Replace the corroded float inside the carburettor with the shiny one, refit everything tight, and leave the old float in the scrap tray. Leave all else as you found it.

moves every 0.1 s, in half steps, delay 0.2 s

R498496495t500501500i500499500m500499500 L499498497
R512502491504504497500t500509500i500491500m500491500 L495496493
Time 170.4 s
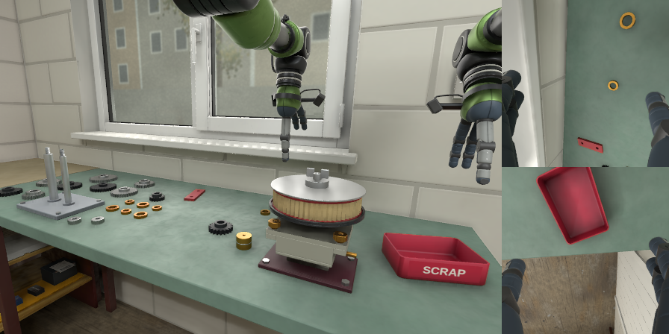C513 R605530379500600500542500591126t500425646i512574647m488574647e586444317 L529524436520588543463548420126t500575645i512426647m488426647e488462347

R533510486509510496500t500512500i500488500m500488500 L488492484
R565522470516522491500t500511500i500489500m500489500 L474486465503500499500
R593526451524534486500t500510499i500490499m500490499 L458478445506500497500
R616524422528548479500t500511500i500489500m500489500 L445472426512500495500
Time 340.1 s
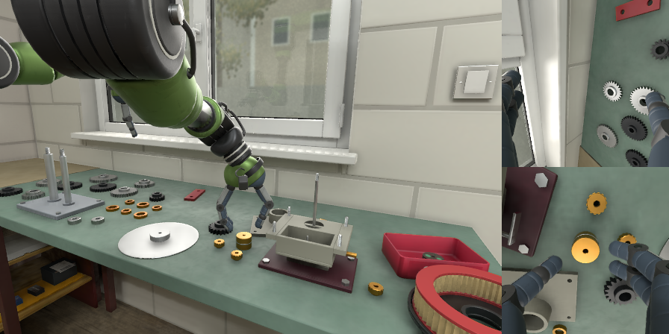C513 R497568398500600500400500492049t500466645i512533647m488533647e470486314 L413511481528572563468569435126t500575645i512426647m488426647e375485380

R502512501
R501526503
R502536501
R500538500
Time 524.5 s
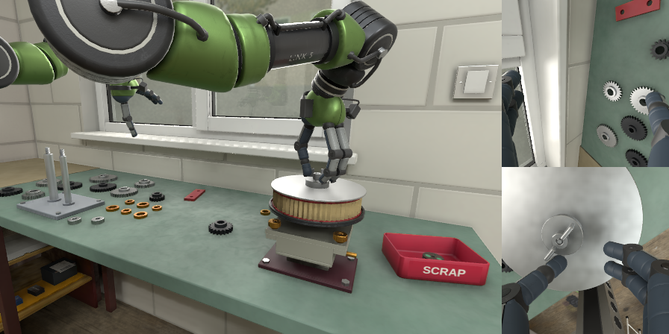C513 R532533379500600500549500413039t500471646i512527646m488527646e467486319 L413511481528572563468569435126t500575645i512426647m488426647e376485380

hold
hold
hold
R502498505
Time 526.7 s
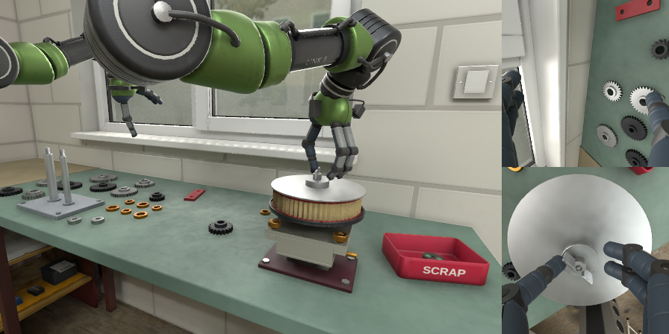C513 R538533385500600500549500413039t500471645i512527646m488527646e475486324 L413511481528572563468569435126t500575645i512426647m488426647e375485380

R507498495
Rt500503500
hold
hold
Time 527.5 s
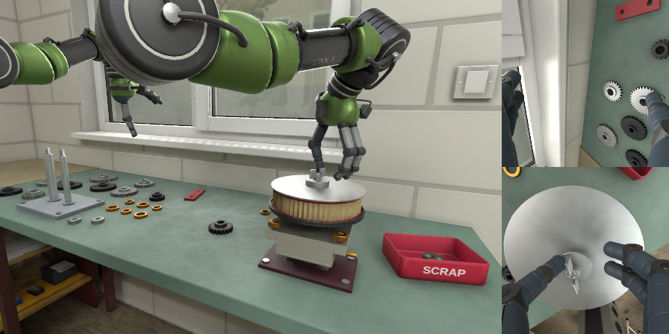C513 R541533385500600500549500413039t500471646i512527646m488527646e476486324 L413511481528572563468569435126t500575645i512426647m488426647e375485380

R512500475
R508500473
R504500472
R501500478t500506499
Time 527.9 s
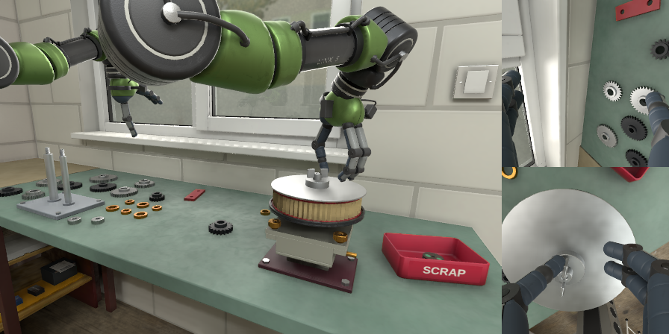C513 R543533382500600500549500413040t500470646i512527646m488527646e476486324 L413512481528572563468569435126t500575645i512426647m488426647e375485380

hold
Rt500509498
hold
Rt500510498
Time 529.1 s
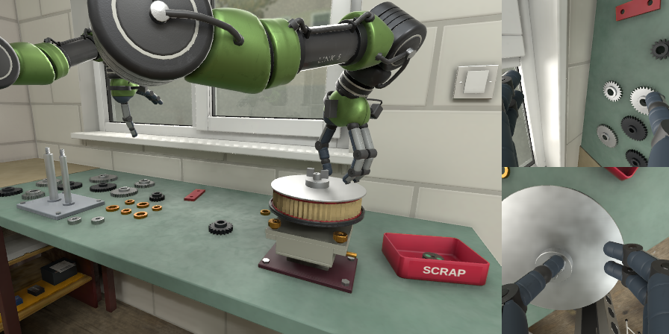C513 R543533378500600501548500413042t500468646i512527646m488527646e475486323 L413512482528572563468569435126t500575645i512426647m488426647e375485380

hold
Rt500516496
hold
R494500490t500510497i500505500m500505500
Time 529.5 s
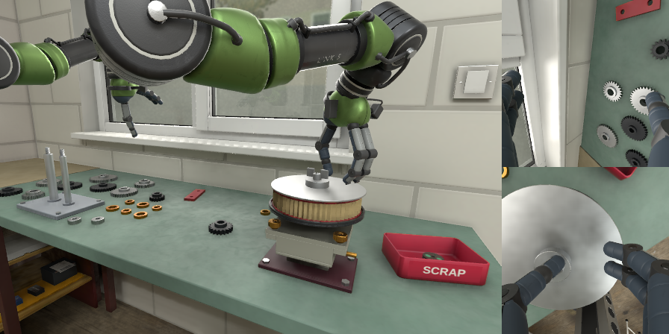C513 R543533378500600501548500412041t500470646i512527646m488527646e474486323 L413512482528572563468569435126t500575645i512426647m488426647e375485380

R498496499t500500499i500513500m500513500
R502490508t500489500i500520500m500520500
R503482511t500485500
R500472509t500483500
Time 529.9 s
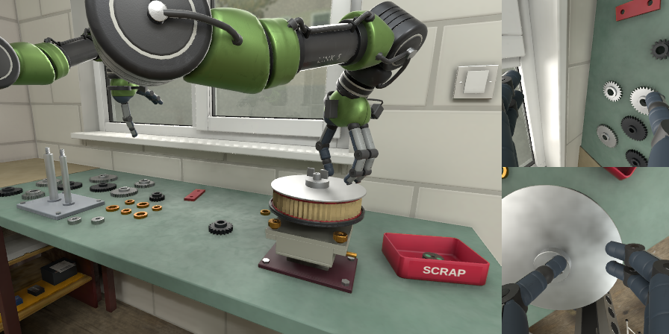C513 R543533378500600500548500412047t500470645i512534646m488534646e475486323 L413512481528572563468569435126t500575645i512426647m488426647e375485380

R495456504t500488500
R487438499t500493500
R468424492
R448416483
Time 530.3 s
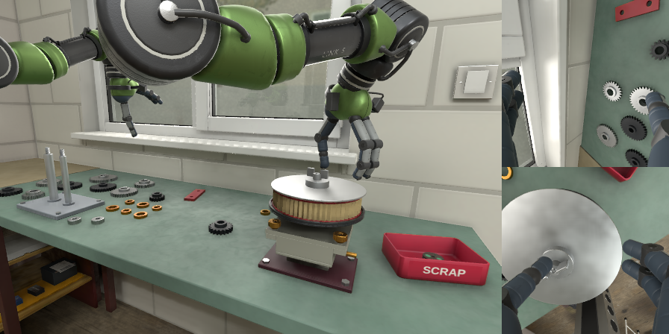C513 R543528379500600500549500413077t500453645i512547646m488547646e477486324 L413511481528572563468569435126t500575645i512426647m488426647e375485380

R435416478504500497500
R431422476
R443438480
R459456487498500504500
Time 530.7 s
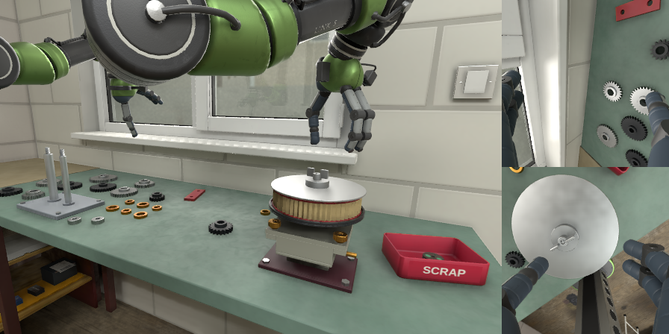C513 R537516378501600501549500413079t500451645i512547646m488547646e473486322 L413511481528572563468569435126t500575645i512426647m488426647e375485380

R479476493495500504500
hold
hold
hold
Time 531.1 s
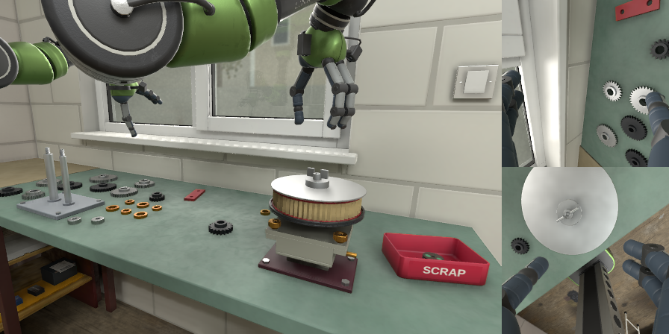C513 R529507375500600500549500413079t500451645i512547646m488547646e469486320 L413511481528572563468569435126t500575645i512426647m488426647e376485380

R497498496
hold
hold
hold
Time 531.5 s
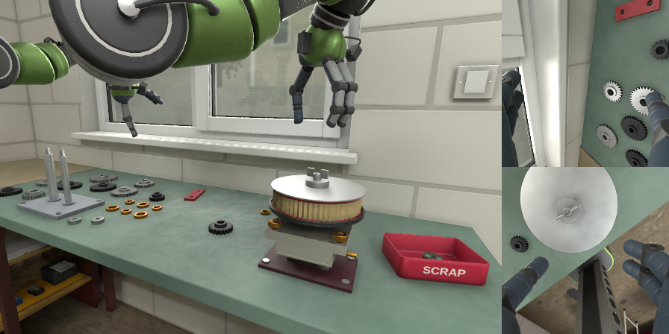C513 R529507375500600500549500413079t500451645i512547646m488547646e469486320 L413511481528572563468569435126t500575645i512426647m488426647e375485380

hold
hold
hold
hold
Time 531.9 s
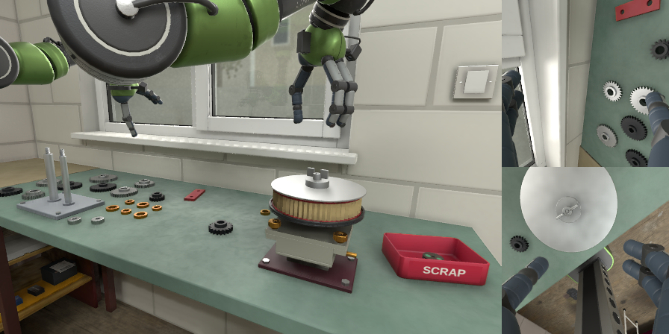C513 R529507375500600500549500413079t500451645i512547646m488547646e469486320 L413511481528572563468569435126t500575645i512426647m488426647e375485380

hold
hold
hold
hold
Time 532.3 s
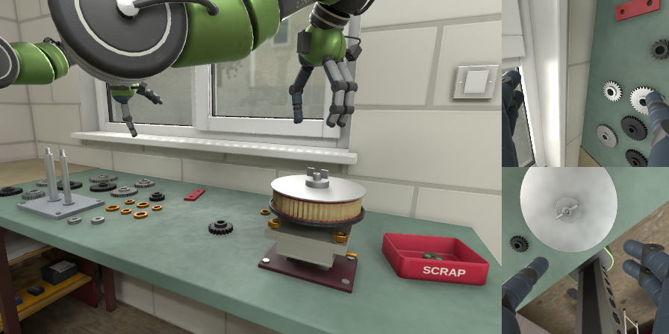C513 R529507375500600500549500413079t500451645i512547646m488547646e469486320 L413511481528572563468569435126t500575645i512426647m488426647e375485380

done
